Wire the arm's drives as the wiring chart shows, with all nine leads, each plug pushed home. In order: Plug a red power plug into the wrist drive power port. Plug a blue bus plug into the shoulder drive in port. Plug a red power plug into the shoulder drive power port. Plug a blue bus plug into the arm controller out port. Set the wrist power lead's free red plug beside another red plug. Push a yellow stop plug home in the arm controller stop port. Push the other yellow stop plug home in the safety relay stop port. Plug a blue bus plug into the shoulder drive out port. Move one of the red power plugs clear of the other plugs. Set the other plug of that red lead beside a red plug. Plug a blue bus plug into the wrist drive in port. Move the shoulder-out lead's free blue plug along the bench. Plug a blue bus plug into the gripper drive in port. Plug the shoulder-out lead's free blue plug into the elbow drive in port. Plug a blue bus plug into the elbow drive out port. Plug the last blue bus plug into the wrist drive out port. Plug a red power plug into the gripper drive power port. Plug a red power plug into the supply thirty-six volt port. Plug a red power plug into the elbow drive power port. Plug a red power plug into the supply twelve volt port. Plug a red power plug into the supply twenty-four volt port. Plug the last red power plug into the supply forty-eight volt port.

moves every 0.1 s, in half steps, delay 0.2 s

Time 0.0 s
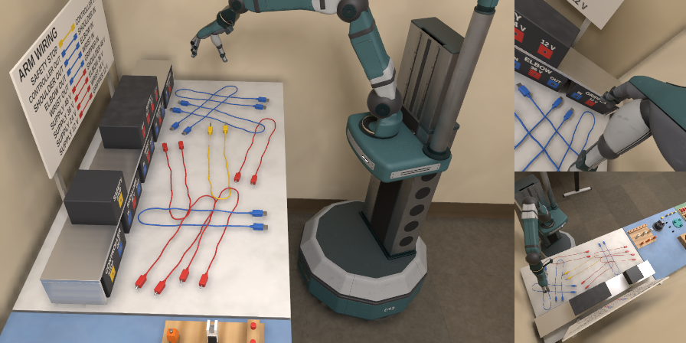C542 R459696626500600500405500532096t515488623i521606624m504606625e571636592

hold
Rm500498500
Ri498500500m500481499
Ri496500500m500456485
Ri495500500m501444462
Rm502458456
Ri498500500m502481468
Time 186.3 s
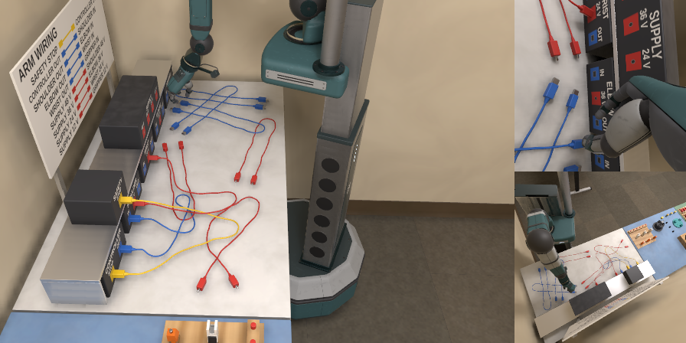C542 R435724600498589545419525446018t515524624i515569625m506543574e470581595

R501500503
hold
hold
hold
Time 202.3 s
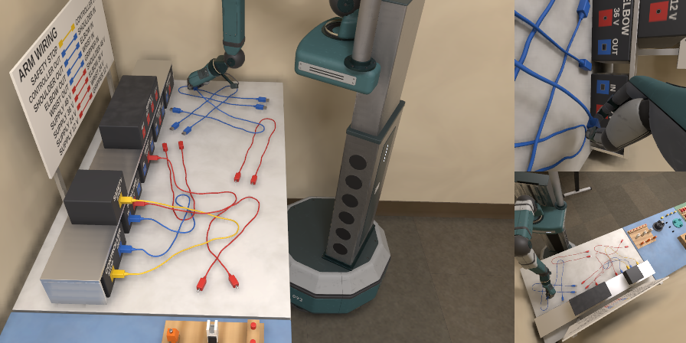C542 R442737642472574561409499459002t515535624i516559625m507544564e491608621

R495494409502480501500
R493494397501476503500
R491492392503474503500
R492492390503474503500
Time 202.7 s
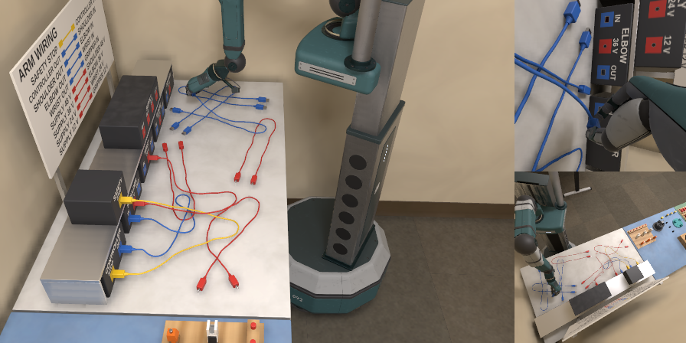C542 R441736627465573558414499449002t515535624i516559625m507545562e489607615

R492494390501474503500
R492494390501476503500
R494494391501476503500
R494492389501474503500
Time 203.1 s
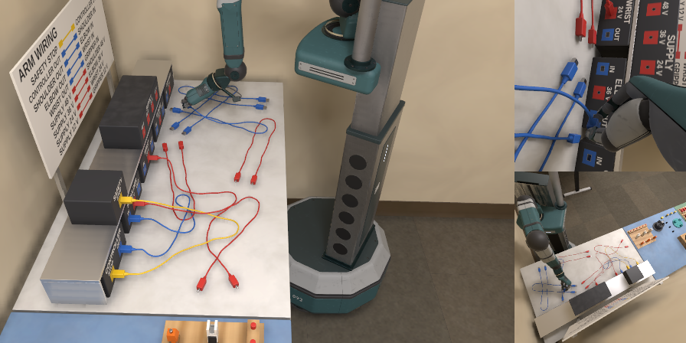C542 R440735605453571552425499434002t515535624i516559625m507545562e488606600

R493492388501474503500
R492494390501476503500
R492494390500476504500
R494494391500476504500
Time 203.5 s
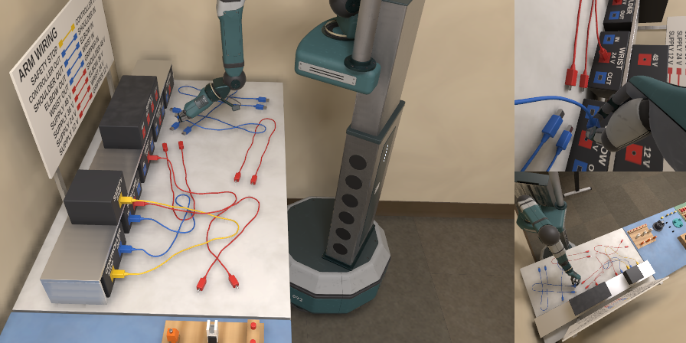C542 R438733582443570543439498421002t515535624i516559625m507545562e489606586

R494494391501478503500
R493492388499478502500
R494492389498478504500
R494492389500478504500
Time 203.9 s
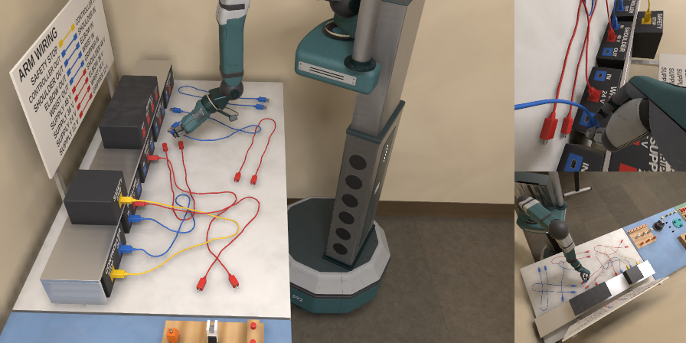C542 R436732559435568533453498412002t515535624i516559625m507545562e491606573

R494492391500480504500
R494492391499480502500
R494494389499482502500
R494494391498482504500
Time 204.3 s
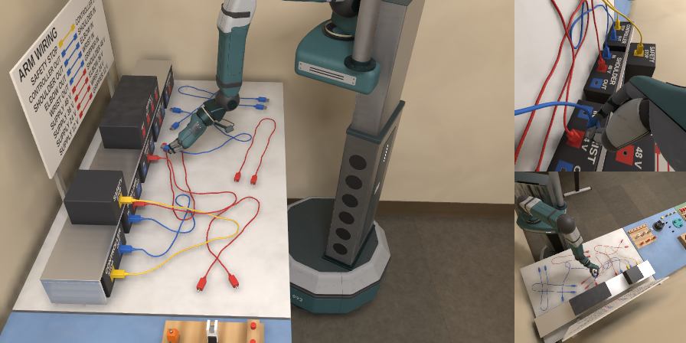C542 R434730536428566523467497406002t515535624i516559625m507545562e495607562

R495492398498484504500
R497492410501486503500
R499494426501488503500
R500496444499492502500
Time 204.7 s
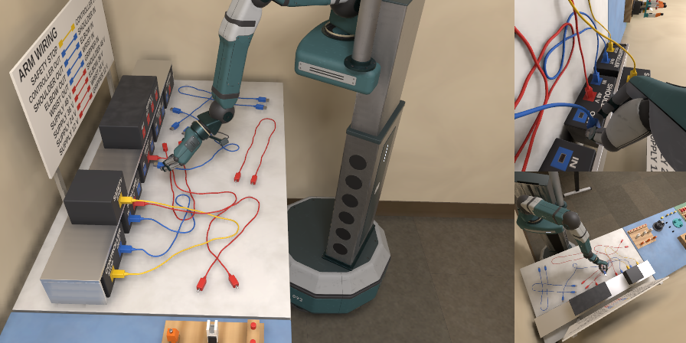C542 R432729514425564514479496402002t515535624i516559625m507545562e500609553

R501498468
hold
hold
hold
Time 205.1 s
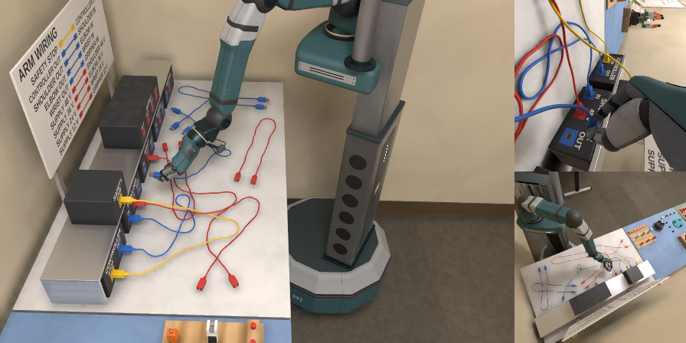C542 R432728504424564510484496401002t515535624i516559625m507545562e502611548

hold
R494520500499500502500
R487542499
R485554500
R483552499500502500500
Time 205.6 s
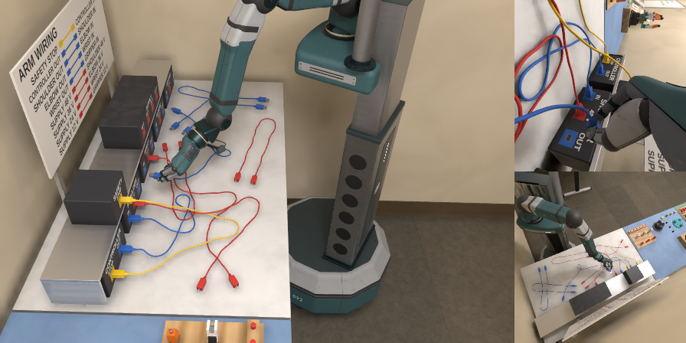C542 R432729504423563510484495401002t515535624i516559625m507545562e502613548

R480548500
R476542501499502502500
R473526502499502502500
R475508503500502500500
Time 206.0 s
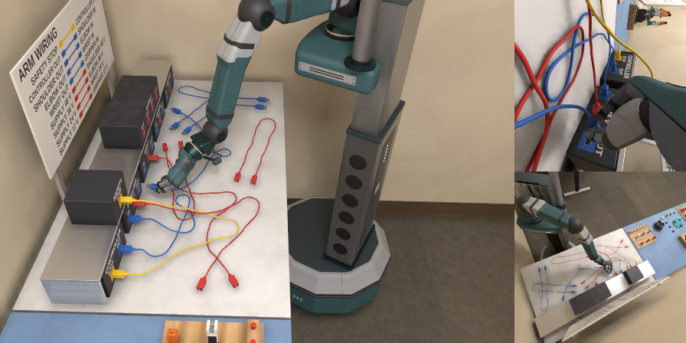C542 R428740504423563511483496402002t515535624i516559625m507545562e500625548

R487500501
hold
hold
R500498500t505530486
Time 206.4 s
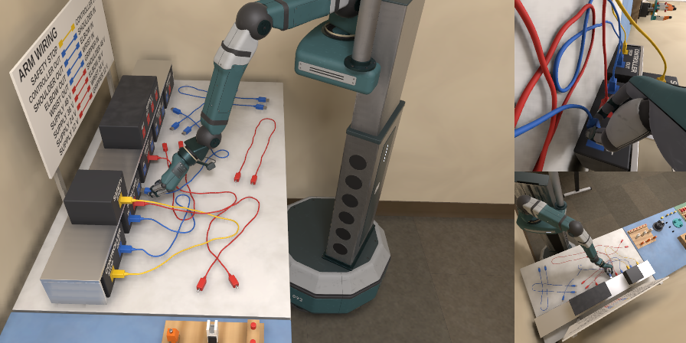C542 R423744504423563512481496402002t515535624i516559625m507545562e499630549

hold
hold
R502502501498498506500
R504504502498498510500
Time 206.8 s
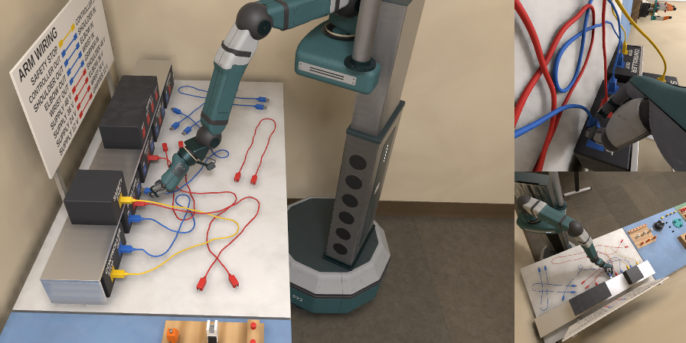C542 R423744504423563512481495402002t516535624i516559625m507545562e499630549

R503506503499498513500
R501506503499498513500
R499504502499498508500
hold
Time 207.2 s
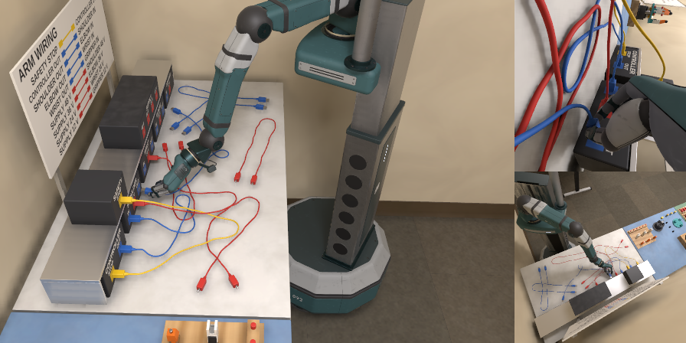C542 R423745504419558510483493402002t516535624i516559625m507545562e499632549

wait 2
R497500501
R496500500
R494500500500500500500
R493498501
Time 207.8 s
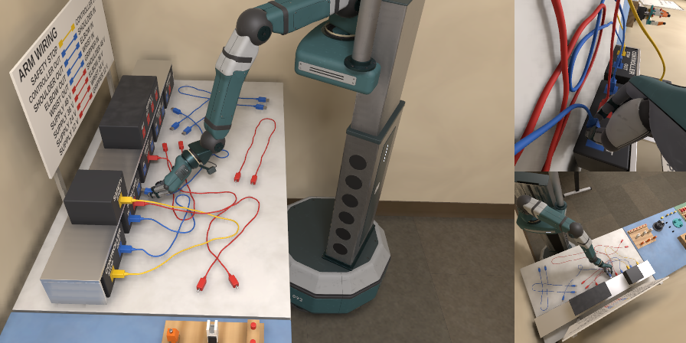C542 R423745504417555509484492402002t516535624i516559625m507545562e499634549

R493498501
R493498501500500500500
R496502500
R496502500
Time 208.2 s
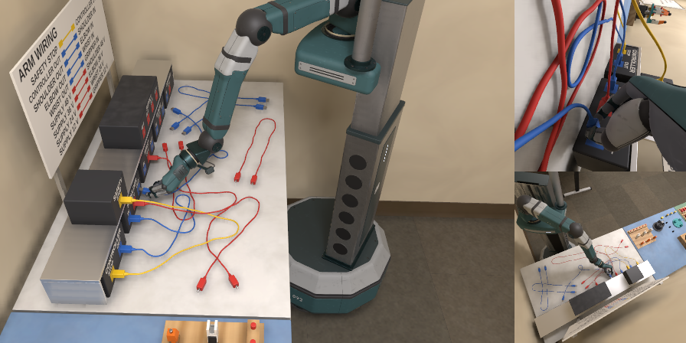C542 R421745504417555510483492402002t516535624i516559625m507545562e498634549

R496500500
R493494501
R494492504
R494490504
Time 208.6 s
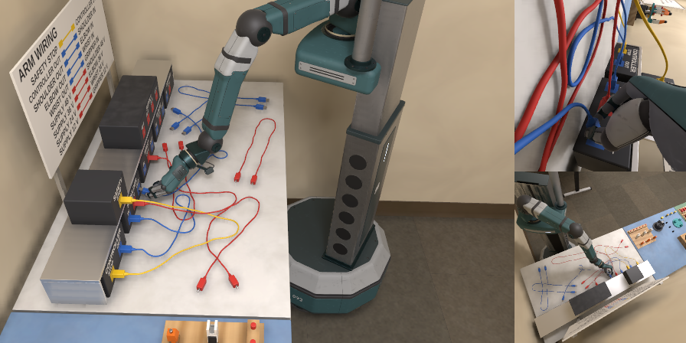C542 R421745504417555510483493402002t517535624i516559625m507545562e498635549

R494492504499500502500
R494492504
hold
hold
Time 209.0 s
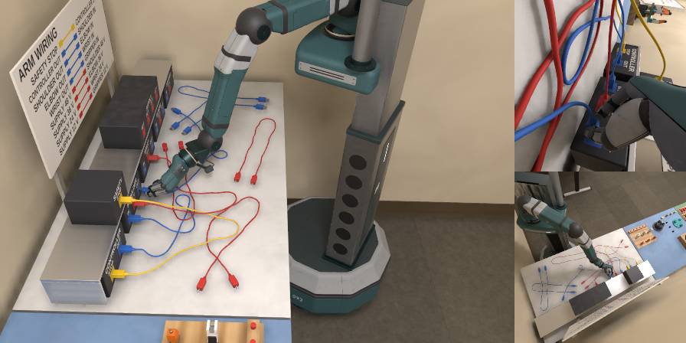C542 R421744505417555510483493402002t517535624i517559625m507545562e498634549

Rt502529487
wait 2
R491494505500502500500
R488492508
R486494507
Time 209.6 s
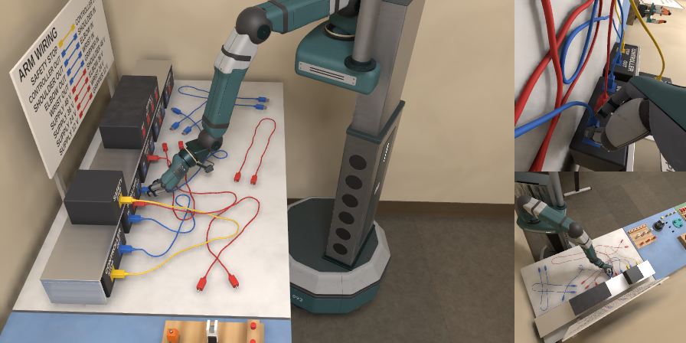C542 R421743505417555510483493402002t517535624i517559625m507545562e498633549

R489496506
hold
hold
R488496508
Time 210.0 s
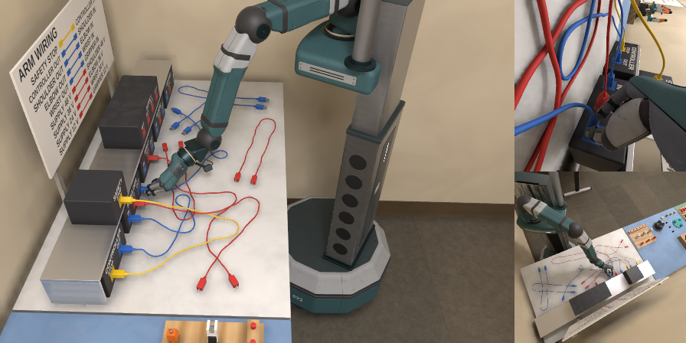C542 R420743505418556511483493402002t517535624i517560625m507545562e498633550

R484496508499502502500
R479496509
R475496509
R472496510499502502500t502530486
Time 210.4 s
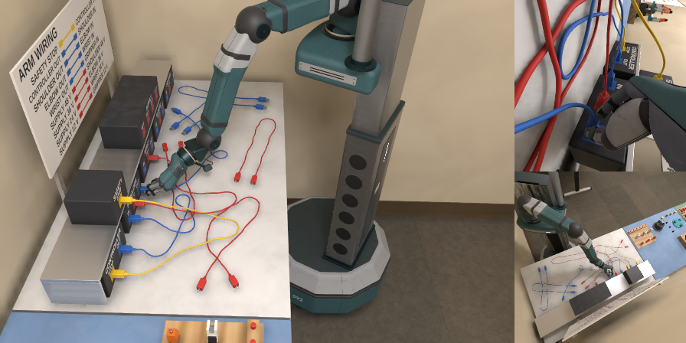C542 R420743505418556511483493402002t517535624i517560625m507545562e498633550

R470496509
R473498508499502502500
hold
R482498507
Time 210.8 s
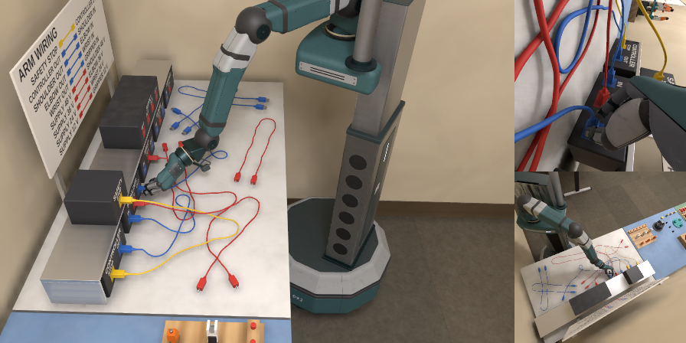C542 R418743505418555511482494402002t517535624i517559625m507545562e498634550

R484498506
R487498505
R490498504
R490498504
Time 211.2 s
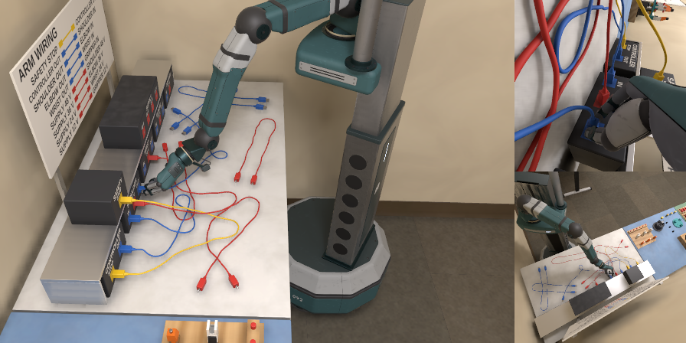C542 R418743505418555511482494402002t517535624i517559625m507545562e498633550

hold
R490498504499502502500
hold
R499500502500500500500
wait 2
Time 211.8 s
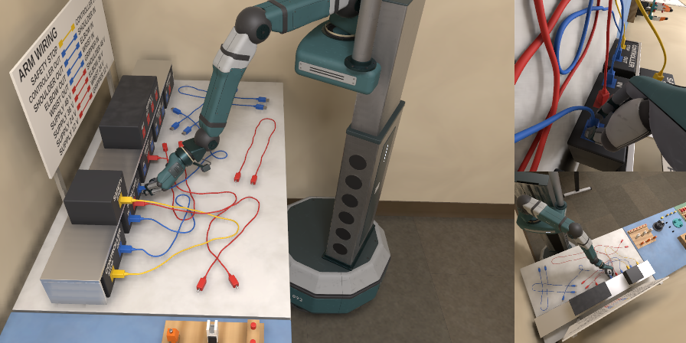C542 R418743505417555511482493402002t516535624i517559625m507545562e498634550

hold
Rt503527489i504474488
Rt501512496i501488496
Rt500499500i500501500
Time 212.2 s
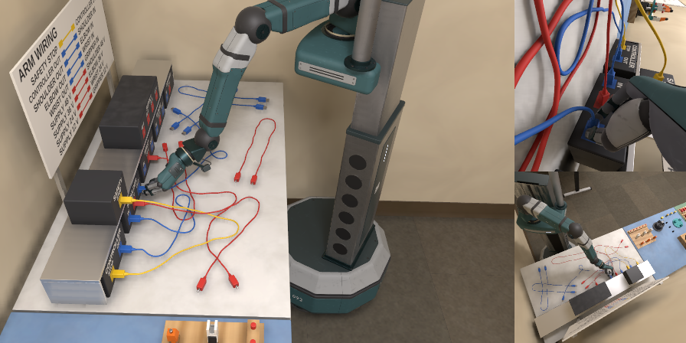C542 R418743505418556511482493402002t516535624i517559625m507545562e498633550

Rt500498500i500503500
Rt500496500i500505500
Rt500491500i500509500m500499504
Rt499491500i499509500m500498507
Rt500494500i499505500m500499509
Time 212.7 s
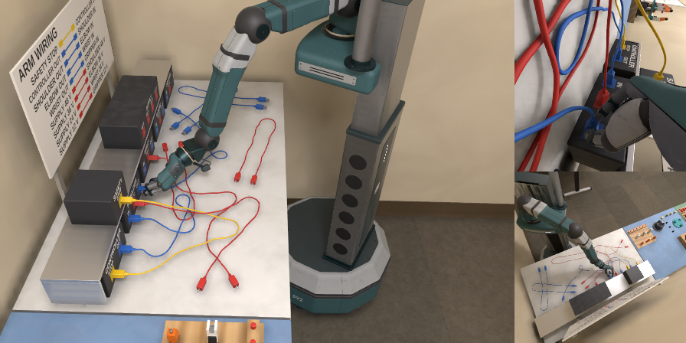C542 R418742505417555511482493402007t516532624i516562625m507545562e498633550

R502500501t500498500i499501500
R519492501499498502500m500500505
R542482503499496502500
R552464515496500494500t500501500
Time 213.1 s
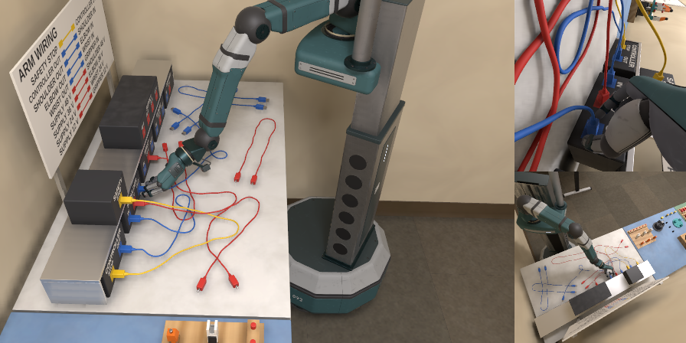C542 R418743505417555511482493402018t515524624i515570625m507543571e498633550

R551450534491508485500
R534458558485518474500
R517478579480530465500
R505492591477536462500
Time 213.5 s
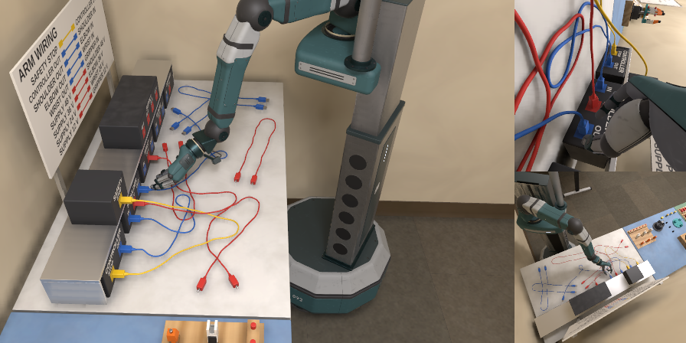C542 R428736508420559510481491402017t515524624i515570625m507543574e499622550

R502496594477540462500
R500496593476542464500
R501496591477542467500
R502498590478542469500
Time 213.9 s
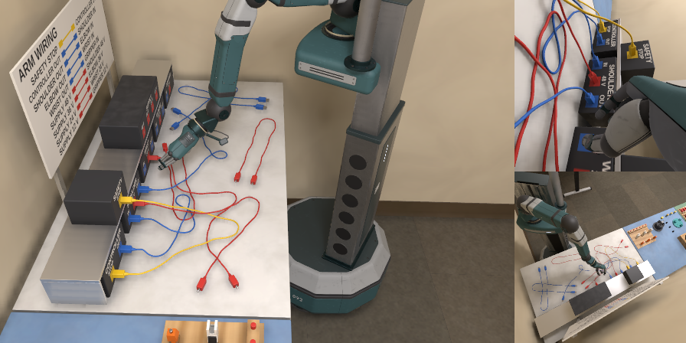C542 R431734526441579516455484412017t515524624i515570625m507543574e497610558

R502498590477544471500
R502498590477546471500
R502498590479546472500
R502500588479546474500
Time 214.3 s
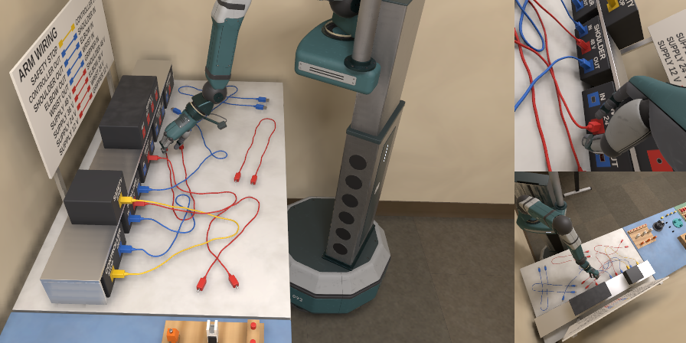C542 R433734544467593515426485434017t515524624i515570625m507543574e494604568

R500498587480546476500
R502498579483542480500
R503500566485536483500
R502500542491524490500
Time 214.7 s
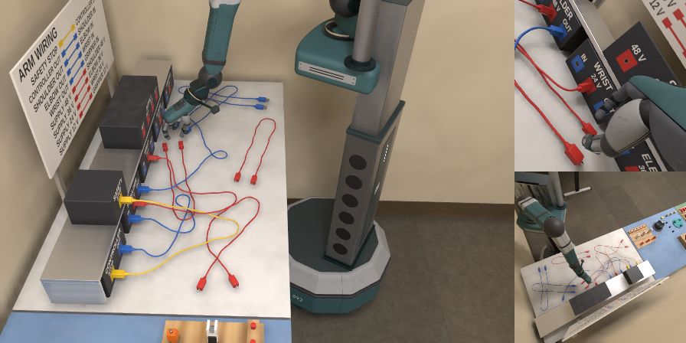C542 R434734562490599507407493465017t515524624i515570625m507543574e492600579

hold
R500500506500502500500
hold
hold
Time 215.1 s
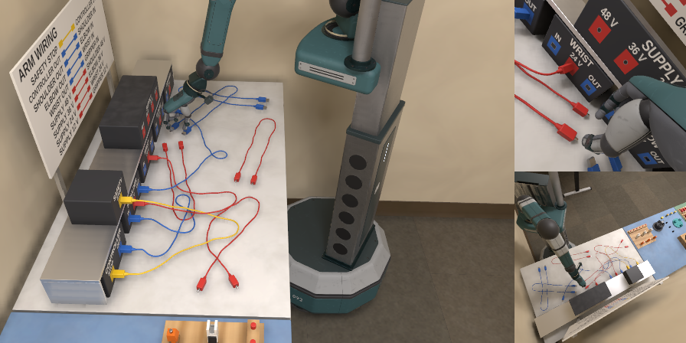C542 R435734571499600500402499483017t515524624i515570625m507543574e492598584

R504516491501498498500
R507536477501494498500
R509548473500494500500
R509552478500494500500
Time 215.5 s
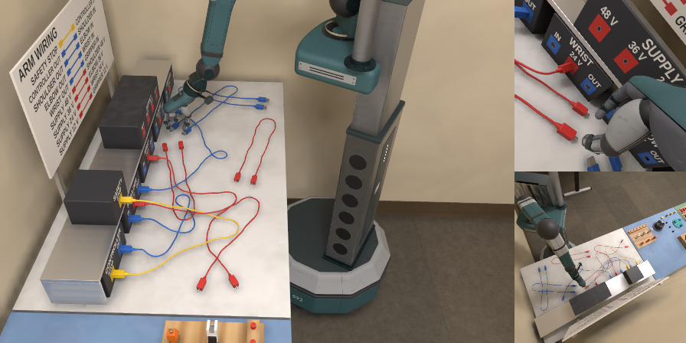C542 R435735570499600501402500482017t515524624i515570625m507543574e491599584

R505546487
R502536494
R501520498
R500508500
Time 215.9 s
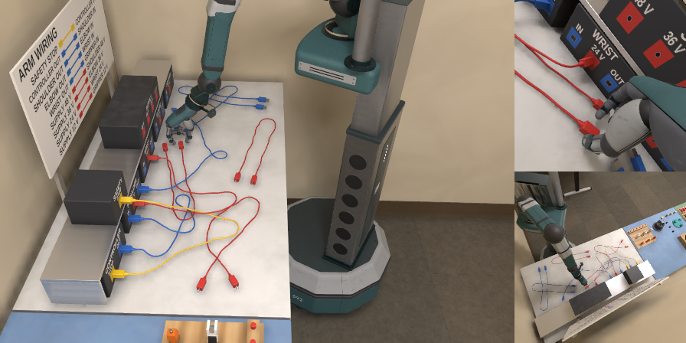C542 R437745566500600501402500478017t515524624i515570625m507543574e489608581

hold
hold
hold
hold
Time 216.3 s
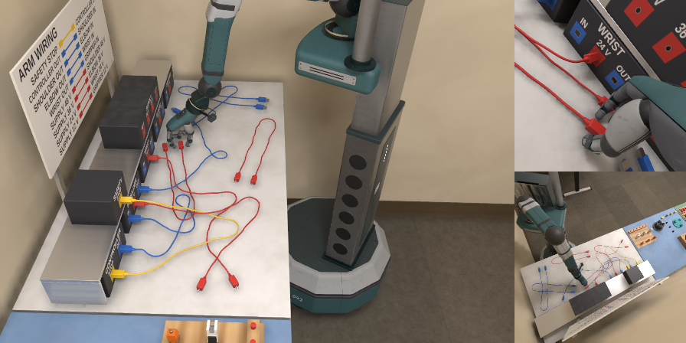C542 R437748566500600501402500478017t515524624i515570625m507543574e488611580

hold
R499498502
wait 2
R502500501
hold
Rt500504500i500495500
hold
Rt500504500i500495500
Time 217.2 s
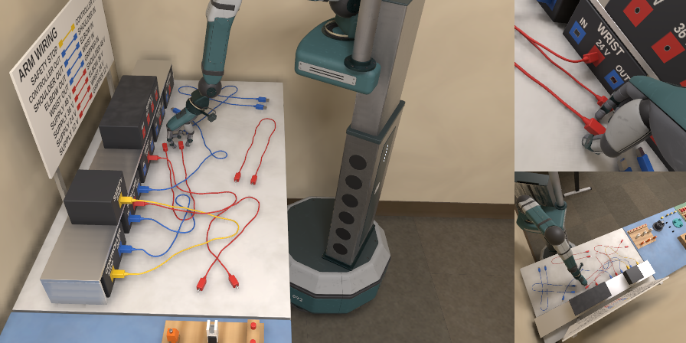C542 R437748566500600501402500478017t515525624i515570625m507543574e488611580

Rt500503500i500495500
Rt500503500i500495500
Rt499503500i500495500
Rt500503500i501495500
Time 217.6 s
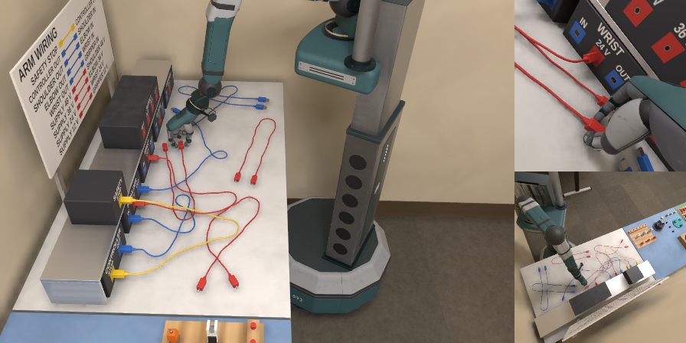C542 R437748566500600501402500478009t516529624i515563626m507543574e488611580

Rt500504500i501495500
Rt500502500i500496499
Rt501515495i502484494m500501498
Rt503526489i505474487m500500497
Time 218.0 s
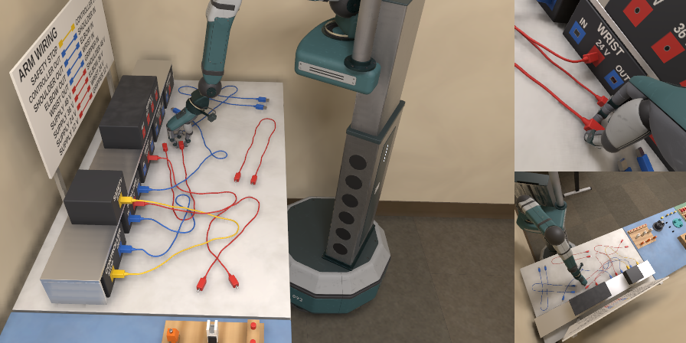C542 R437748566500600501402500479005t515531625i516559626m507543574e488611580

Rt504532485i506470484m500500497
Rm500500497
Rt504532486i506470484m500500497
R500490500m500500497
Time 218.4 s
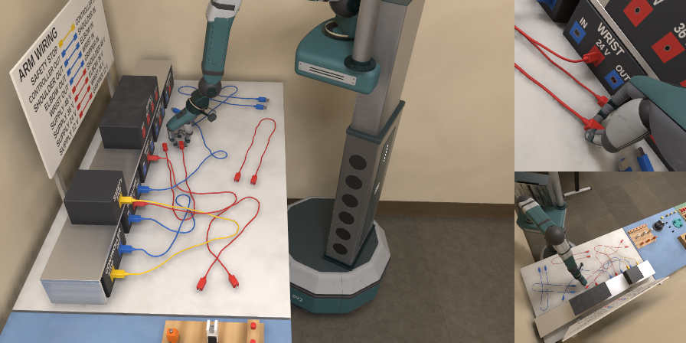C542 R437748566500600501402500478002t515533624i516557625m507543571e488611580

R500470500m500500497
R500452500
R499448502m500500497
R499456502
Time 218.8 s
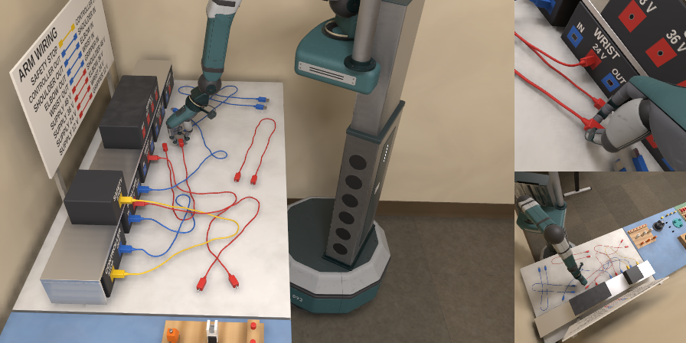C542 R437744566500600501402500478002t515533624i516557625m507544567e489608580

R500476500m500500497
hold
hold
R529504497500500496500m500501499
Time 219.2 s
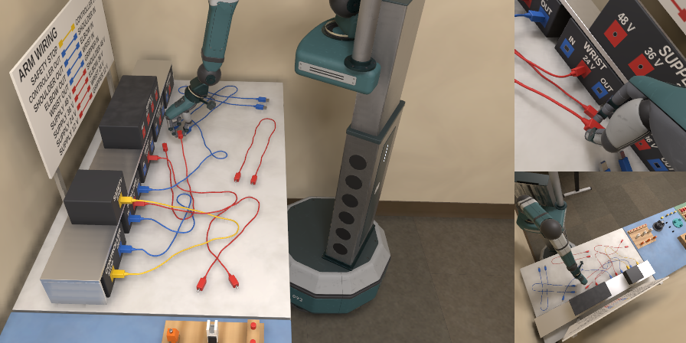C542 R437736566500600501402500479002t515533624i516557625m507544564e491600581

R563506494499500493500
R588508491498500490500
R600510488498500488500
R605512488499498487500
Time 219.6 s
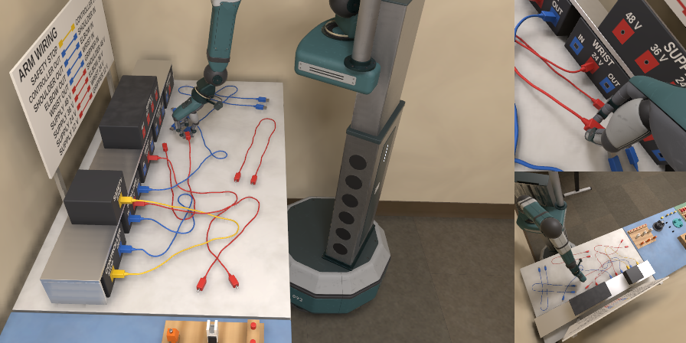C542 R445737565503600500402503479003t515533624i516557625m507545563e492599580

R605512488499498487500
R604512494499500487500
R598514504498502488500
R571520528499508491500
